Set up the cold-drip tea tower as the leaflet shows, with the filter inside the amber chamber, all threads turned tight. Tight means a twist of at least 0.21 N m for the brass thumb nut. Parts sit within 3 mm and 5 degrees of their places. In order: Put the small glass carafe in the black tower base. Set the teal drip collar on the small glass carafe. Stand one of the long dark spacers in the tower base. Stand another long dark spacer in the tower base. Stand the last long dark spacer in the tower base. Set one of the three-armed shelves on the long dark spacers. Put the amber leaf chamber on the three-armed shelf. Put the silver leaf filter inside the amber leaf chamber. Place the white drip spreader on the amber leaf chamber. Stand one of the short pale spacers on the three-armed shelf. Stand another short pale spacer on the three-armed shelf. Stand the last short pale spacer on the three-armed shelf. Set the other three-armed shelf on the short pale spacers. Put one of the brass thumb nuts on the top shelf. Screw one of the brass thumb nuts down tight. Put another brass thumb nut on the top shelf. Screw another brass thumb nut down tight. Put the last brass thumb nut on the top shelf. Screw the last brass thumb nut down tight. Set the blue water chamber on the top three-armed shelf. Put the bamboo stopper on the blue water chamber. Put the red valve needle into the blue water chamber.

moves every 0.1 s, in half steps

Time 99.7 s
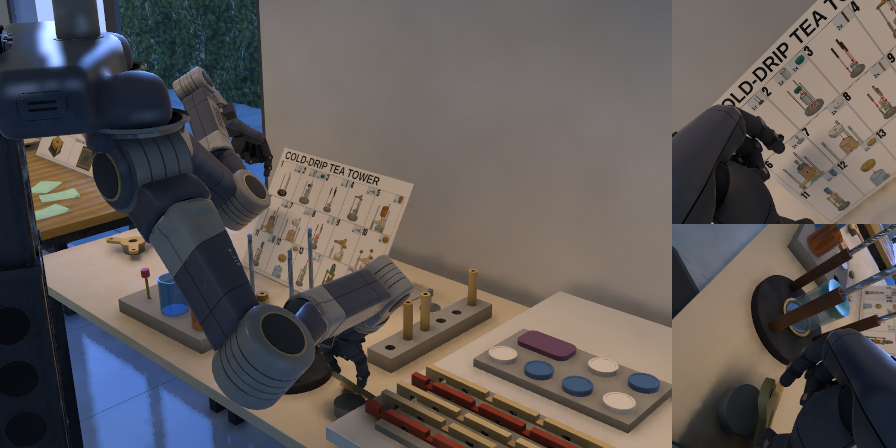C520 R502671543517597515431501573025t515518624i515574625m507543568r490540561l479540555e478613451 L450631687500600500418500443045t515494624i515413626m506457574r490460566l479461560e452624619

R497388500t500507500i500494500m500500497r500500497l500500498e525458489
R497392500t500498501i500502501m500500507r500500506l500499506e526458491
R497432500m500500506r499502505e518472496
Rm500500506r499501505
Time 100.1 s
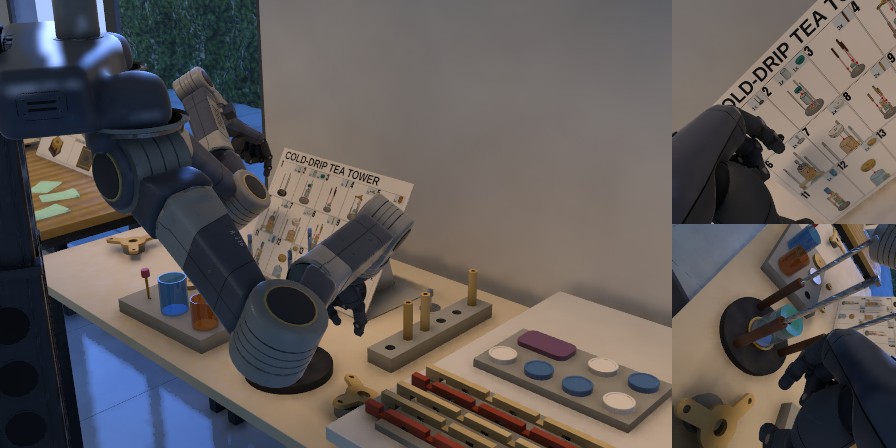C520 R502651543517597515432501573023t515520624i515573625m507543572r490540564l479539558e482605449 L450631687500600500418500443045t515494624i515413626m506457574r490460566l479461560e452624619

Rm500501502r500500502l500500501
R498498499 Lt500502500i500497500
R500482493499506502500 L498490499
R504460483498514503500 L498478499i500498500
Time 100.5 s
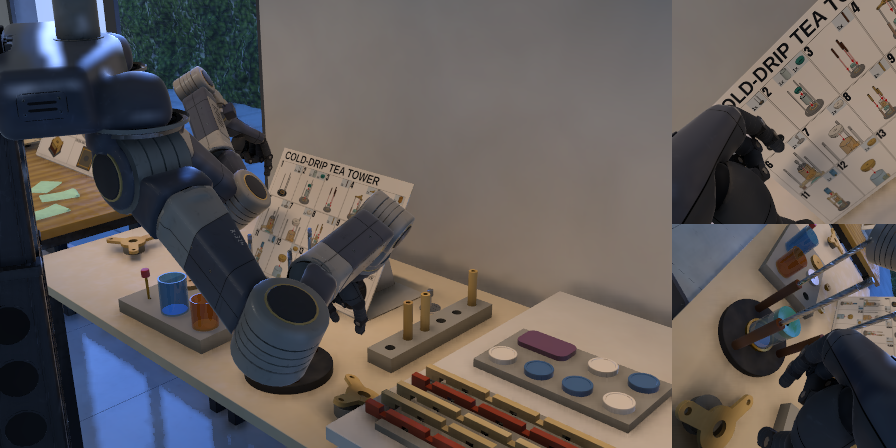C520 R502649542517598514433501574026t515518625i515575625m507544574r490540566l479539559e482605448 L450631687500600500418500443047t515495624i515410626m506457574r490460566l479461560e452624620

R507444473498524503500 L497468500
R508436469497530505500 L497464500
R510434468495532507500e491462474 L497472498
R511436471497534508500e492462477
